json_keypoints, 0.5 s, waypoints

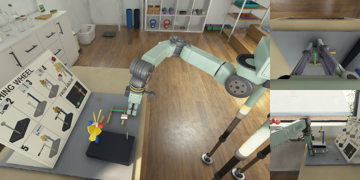R 645 273 854, 16 6 -99, -37 93 0, 13. Base. Camera 402 677 1405, 36 -65 -67, -88 -47 -1
{"arm": {"points": [626.1, 264.9, 972.0, 651.1, 257.3, 853.7, 639.1, 287.8, 853.8]}, "base": [0.0, 0.0, 0.000]}

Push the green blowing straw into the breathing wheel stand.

{"arm": {"points": [514.8, 312.1, 1105.7, 524.3, 305.2, 985.8, 517.9, 324.6, 985.9]}, "base": [0.2, 0.1, 0.000]}
